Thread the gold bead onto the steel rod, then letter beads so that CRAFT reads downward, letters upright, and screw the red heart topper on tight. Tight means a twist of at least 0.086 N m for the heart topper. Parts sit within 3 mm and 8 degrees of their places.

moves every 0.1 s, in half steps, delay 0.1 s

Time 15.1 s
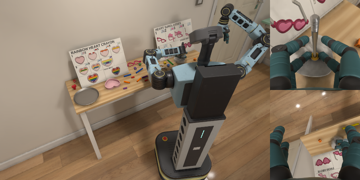C542 R648657548500600500401500489112t519434631i519566631m481566631r481434631e699637504 L599716600521564574596500472024t519520631i519480631m481484630r481516630e522670521

Li500499500m500497500r500502499
Lm500496501r500504501
Lm500495502r500504502
Lr500504502
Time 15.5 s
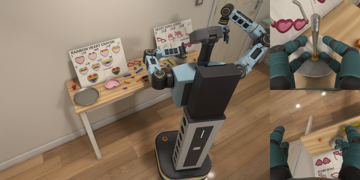C542 R648657548500600500401500489112t519434631i519566631m481566631r481434631e699637504 L599716600521564574596500472028t519522631i519478631m481481630r481519630e522670521

hold
hold
L489478469
L479462441500502500500
L467454427499508502500
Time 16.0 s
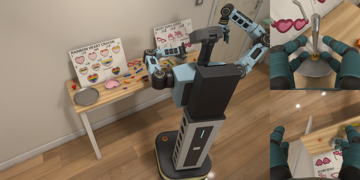C542 R648657548500600500401500489112t519434631i519566631m481566631r481434631e699637504 L599715599521564574596500472028t519522631i519478631m481478631r481522631e521669521

L453464433498514506500
L443480448495524511500
L436494460494534516500
L431502466493540517500
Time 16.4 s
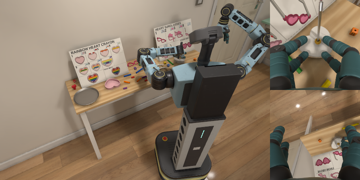C542 R648657548500600500401500489112t519434631i519566631m481566631r481434631e699637504 L592709589524565572594503466028t519522631i519478631m481478631r481522631e509665518

L427506468492542519500
L431508471492544519500e437476461
L434508473494544520500e443482462
L443510474493540517500e455488467
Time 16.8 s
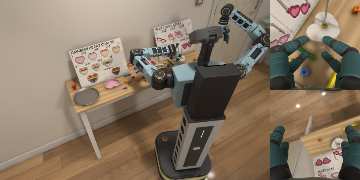C542 R648657548500600500401500489112t519434631i519566631m481566631r481434631e699637504 L581710583533570563583510445028t519522631i519478631m481478631r481522631e497662512

L450514478496532514500e461498472
L460530481496522509500e474508481
L470542487e483512486
L482536491e490516493
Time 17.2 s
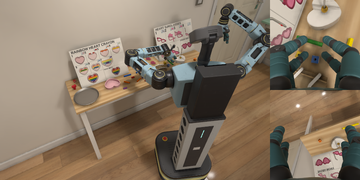C542 R648657548500600500401500489112t519434631i519566631m481566631r481434631e699637504 L573713580538575554570515430028t519522631i519478631m481478631r481522631e489661506

L491520496e498510499
hold
hold
hold
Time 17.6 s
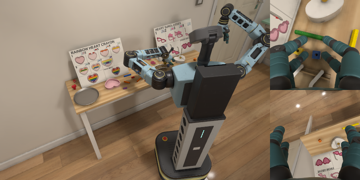C542 R648657548500600500401500489112t519434631i519566631m481566631r481434631e699637504 L571718579539576553568516428028t519522631i519478631m481478631r481522631e488663505

hold
L499512497
L501524498
L501532498
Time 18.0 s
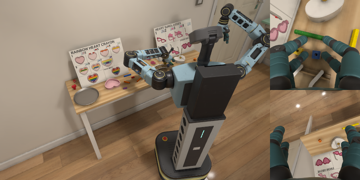C542 R648657548500600500401500489112t519434631i519566631m481566631r481434631e699637504 L571718579538576553568516428028t519522631i519478631m481478631r481522631e488663505

L501528498
L499518497
hold
hold
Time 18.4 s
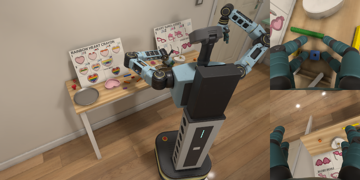C542 R648657548500600500401500489112t519434631i519566631m481566631r481434631e699637504 L571723579538576553568516428028t519522631i519478631m481478631r481522631e489665506

Lt500495500i500505500m500506500r500495500
hold
Lt500495500i500505500m500506500r500495500
Lt500498499i500502499m500502499r500498499
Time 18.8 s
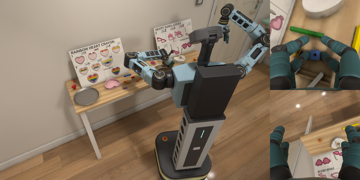C542 R648657548500600500401500489112t519434631i519566631m481566631r481434631e699637504 L571723579538576553568516428020t519518631i519482631m481483631r481518631e489666506

Lt500493497i500511496m500512495r500488496
Lt500485493i500522489m500524488r500477489
Lt500479489i500531482m500533480r500467481
Li500525484m500534479r500465479
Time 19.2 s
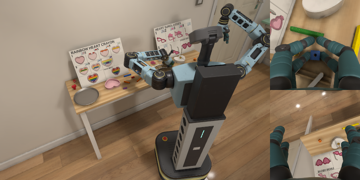C542 R648657548500600500401500489112t519434631i519566631m481566631r481434631e699637504 L571723579538576553568516428000t519507627i519495626m481486630r481516630e489666506

Lt500489494i500518489m500531482r500468481
Lt500490495i500515491m500529484r500470483
Lt500491496i500514492m500527485r500471485
Lt500492496i500513493m500526486r500473486
Lt500492497i500512494m500525487
Lt500493497r500474487
Li500511494m500524488r500475488
L500484500t500494497i500509495m500522489r500477489
L500460500t500495498i500508496m500521491r500478490
L508436506t500496498i500507496m500520491r500479490
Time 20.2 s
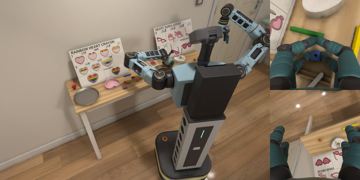C542 R648657548500600500401500489112t519434631i519566631m481566631r481434631e699637504 L571723579538576553568516428000t519507627i519496626m481486630r481516630e489665506

L522424514498500499500m500520491r500479491
L540418527497500498500t500496498i500506497m500519491r500480491
L557414540495500497500
L567412547493502496500
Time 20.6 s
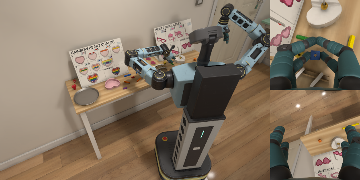C542 R648657548500600500401500489112t519434631i519566631m481566631r481434631e699637504 L574712581539576552568515428000t519508627i519496626m481486630r481516630e491661507

L574410552494502494500
L575408550494502494500
L575408550496502495500
L573412549496502495500
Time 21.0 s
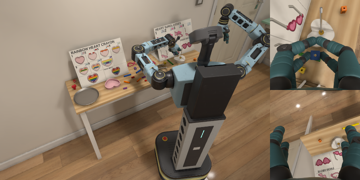C542 R648657548500600500401500489112t519434631i519566631m481566631r481434631e699637504 L585697590541577549568510427000t519508627i519496626m481486630r481516630e503656514

L570418549496502495500
L559440542496502495500
L542474528
L522500514
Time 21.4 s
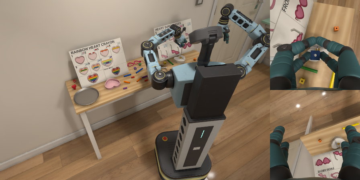C542 R648657548500600500401500489112t519434631i519566631m481566631r481434631e699637504 L597684598544578545567506426000t519508627i519496626m481486630r481516630e520653519

L508508506
hold
hold
hold
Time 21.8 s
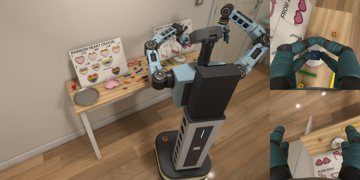C542 R648657548500600500401500489112t519434631i519566631m481566631r481434631e699637504 L601684600545577545567505426000t519508627i519496626m481486630r481516630e524653520

L498504496
L498510496501498498500
L498516496
L497520498500498500500
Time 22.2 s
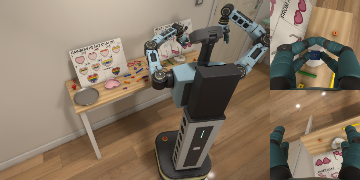C542 R648657548500600500401500489112t519434631i519566631m481566631r481434631e699637504 L601685600544577545567505426000t519508627i519496626m481486630r481516630e523653520

L497538498
L497556498
L499572497e495528504
L498578499e494526501
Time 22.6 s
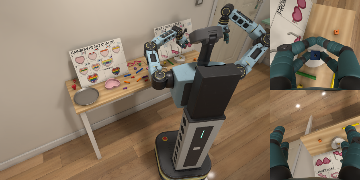C542 R648657548500600500401500489112t519434631i519566631m481566631r481434631e699637504 L601691600544577546567505426000t519508627i519496626m481486630r481516630e523656520

L499582497e496530502
L498580496
L498572496
L498560496
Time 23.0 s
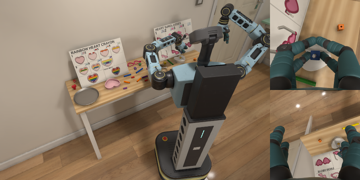C542 R648657548500600500401500489112t519434631i519566631m481566631r481434631e699637504 L601704600544577546567505426000t519508627i519496626m481486630r481516630e522660521

L498542496
L499522497
Lt500501500i500501499m500513494r500486494
Lt500508502i500490503m500502499r500497498
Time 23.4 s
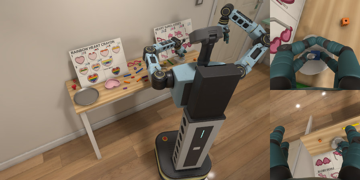C542 R648657548500600500401500489112t519434631i519566631m481566631r481434631e699637504 L601712600544577546567505426000t519508627i519496626m481486630r481516630e521664521

Lt500513504i500483505m500493501r500505501
Lt500512503i500484505m500492501r500506501
Lm500493501r500506501
Lm500496500r500503500
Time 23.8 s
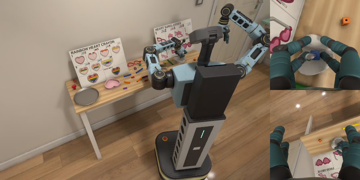C542 R648657548500600500401500489112t519434631i519566631m481566631r481434631e699637504 L601713600544577546567505426020t519519631i519483630m481481631r481520631e522664521

Li500498500m500499500r500501500
hold
hold
L476478474
L451460455
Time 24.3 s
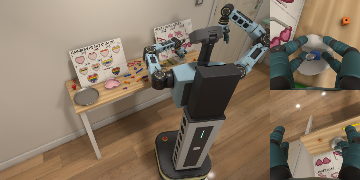C542 R648657548500600500401500489112t519434631i519566631m481566631r481434631e699637504 L601713600544577546567505426028t519522631i519478631m481477631r481522631e522664521

L420454447501498498500
L398464451
L381484466498496499500
L370498478497496498500
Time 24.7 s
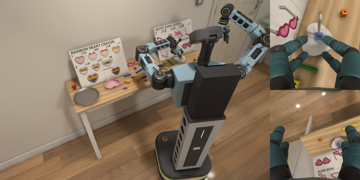C542 R648657548500600500401500489112t519434631i519566631m481566631r481434631e699637504 L588706592544576547568506427028t519522631i519478631m481477631r481522631e508660517

L363506486497494498500
L359508488497494498500
L357508487497494498500
L357510487
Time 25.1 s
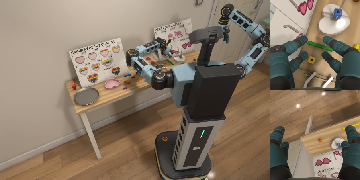C542 R648657548500600500401500489112t519434631i519566631m481566631r481434631e699637504 L566707590543576548571504429028t519522631i519478631m481477631r481522631e492662508

L359512488497494498500e435512435
L358510490
L361510489498494499500
L361510489498494499500
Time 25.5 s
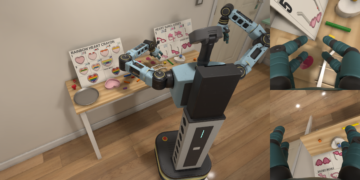C542 R648657548500600500401500489112t519434631i519566631m481566631r481434631e699637504 L542709589543576548573502431028t519522631i519478631m481477631r481522631e480664498

L361510489498494499500
L362510490498494499500
L372512490498494499500
L389518491
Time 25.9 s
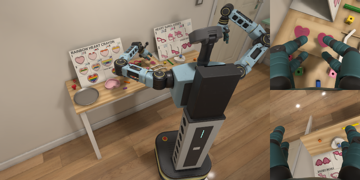C542 R648657548500600500401500489112t519434631i519566631m481566631r481434631e699637504 L519711587542576549575501434028t519522631i519478631m481477631r481522631e473667488

R501500498 L419532492498496499500
L447544493
L473538497
hold
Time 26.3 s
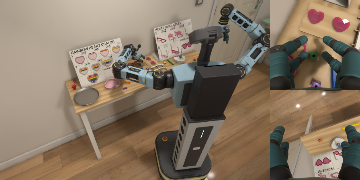C542 R648657548500600500401500489112t519434631i519566631m481566631r481434631e699637504 L506716586542576549576500435028t519522631i519478631m481477631r481522631e471669484

hold
hold
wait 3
L504498498
hold
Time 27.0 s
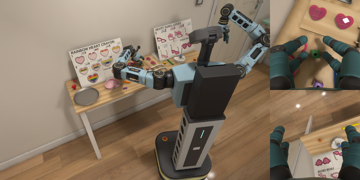C542 R648657548500600500401500489112t519434631i519566631m481566631r481434631e699637504 L505718586542577549576500435028t519522631i519478631m481477631r481522631e471670483

hold
hold
L503510499
L503522499
L503530499
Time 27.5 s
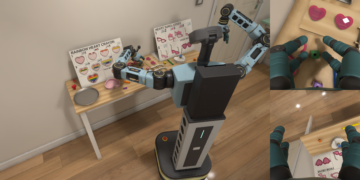C542 R648657548500600500401500489112t519434631i519566631m481566631r481434631e699637504 L506718586542577549576500435028t519522631i519478631m481477631r481522631e471670484

L501528498e503502507
L501518498
hold
L501502498
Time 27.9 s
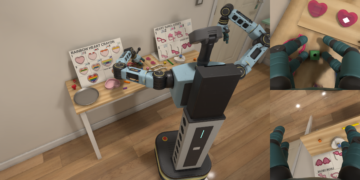C542 R648657548500600500401500489112t519434631i519566631m481566631r481434631e699637504 L506723587542576549576500435028t519522631i519478631m481477631r481522631e471671484

Lt500495500i500505500m500504500r500495500
hold
Lt500495500i500505500m500504500r500495500
Lt500496500i500504500m500504500r500495500
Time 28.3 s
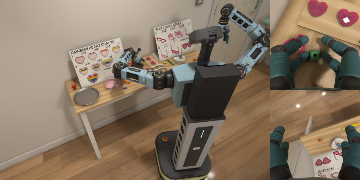C542 R648657548500600500401500489112t519434631i519566631m481566631r481434631e699637504 L506723587542577549576500435021t519519631i519481631m481480631r481519631e472671484

Lm500504500
Lt500494497i500511496m500510496r500489496
Lt500486494i500522490m500522490r500478490
Lt500484492i500526486m500527486r500472485
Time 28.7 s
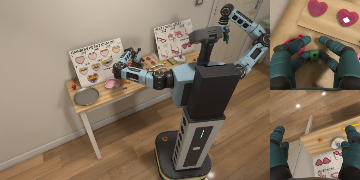C542 R648657548500600500401500489112t519434631i519566631m481566631r481434631e699637504 L506723587542577549576500435011t519514630i519487631m481483631r481516631e472671484

Lt500490495i500516491m500525488r500475487
Lt500507504i500489505m500501501r500500501
Lt500507504
Li500490504m500503501
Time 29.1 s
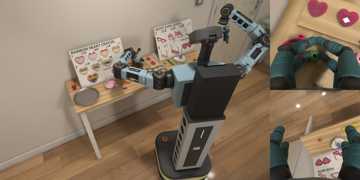C542 R648657548500600500401500489112t519434631i519566631m481566631r481434631e699637504 L506723587542577549576500435000t519508628i519496627m481484631r481515631e472671484

hold
Lm500504500
L501484498m500504499r500497499
L506458499m500505499r500496499
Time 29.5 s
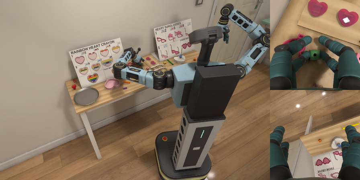C542 R648657548500600500401500489112t519434631i519566631m481566631r481434631e699637504 L506723587542577549576500435012t519514631i519486631m481483632r481517632e471671484

L523436501
L552432506500502500500m500505498r500495498
L583436509m500505498
L608444514500504500500
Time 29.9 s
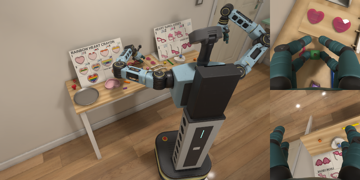C542 R648657548500600500401500489112t519434631i519566631m481566631r481434631e699637504 L509715587542577549576500435012t519514631i519486631m481484632r481517632e472669485

L623448517500506500500m500506498r500494498
L630448517
L631450515500506500500r500493498e543470558
L631448515503506499500m500506497
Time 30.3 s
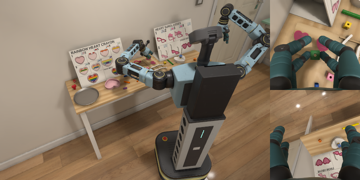C542 R648657548500600500401500489112t519434631i519566631m481566631r481434631e699637504 L528706590543577547575500433012t519514631i519486631m481484632r481517632e476665492

L631450515503506499500r500493497
L630450517501506498500m500507497r500492497
L630450517500506500500
L630450517
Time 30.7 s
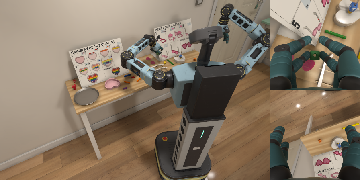C542 R648657548500600500401500489112t519434631i519566631m481566631r481434631e699637504 L550698593544577546572500431012t519514631i519486631m481484631r481516631e485660502

L631448515500504500500m500508497
L631450515501506498500r500492497
L631448515e599468547
L631450515503506499500m500508497r500491497
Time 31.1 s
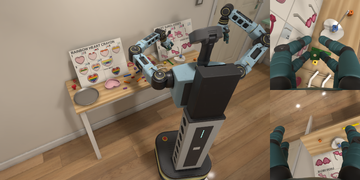C542 R648657548500600500401500489112t519434631i519566631m481566631r481434631e699637504 L571690596546577544570499429012t519514631i519486631m481484631r481516631e499656512

L624452515m500509497
L612460512503504499500
L587476510503504499500
L560500507m500510497r500490497
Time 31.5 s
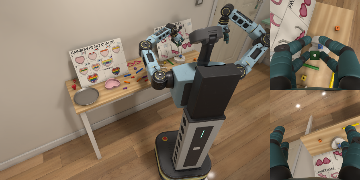C542 R648657548500600500401500489112t519434631i519566631m481566631r481434631e699637504 L593683599547577543568500427012t519514631i519486631m481484631r481516631e516651518

L534514503
L514514500
hold
Lm500511497
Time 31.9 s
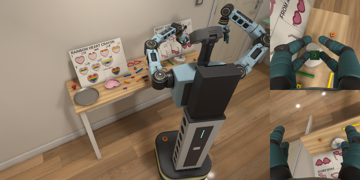C542 R648657548500600500401500489112t519434631i519566631m481566631r481434631e699637504 L601683600548577543567500426012t519514631i519486631m481484631r481516631e524652520

Lr500489497
Lm500511496
Lr500489496
Lm500511496
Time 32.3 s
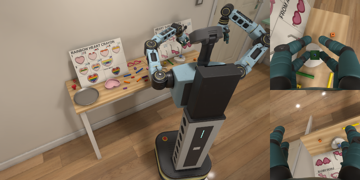C542 R648657548500600500401500489112t519434631i519566631m481566631r481434631e699637504 L601684600548576543567500426012t519514631i519486631m481484632r481516632e523652520

L497500498r500488496
L495500497
Lm500512495r500488495
hold
Lr500487495
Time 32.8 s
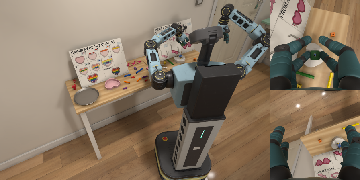C542 R648657548500600500401500489112t519434631i519566631m481566631r481434631e699637504 L601684600548576543567500426012t519514631i519486631m481485632r481516632e523652519

hold
Lr500487495
hold
L498504496m500513495
L498510496r500487494
L497518498
L497524498r500486494
L497544498
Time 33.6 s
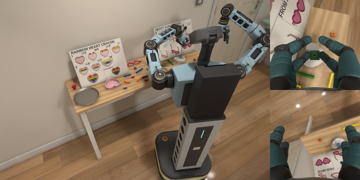C542 R648657548500600500401500489112t519434631i519566631m481566631r481434631e699637504 L601685600548576543567500426012t519514631i519486631m481484631r481516631e523652520

L497564498
L497578498m500514494
L498584496
L499576497
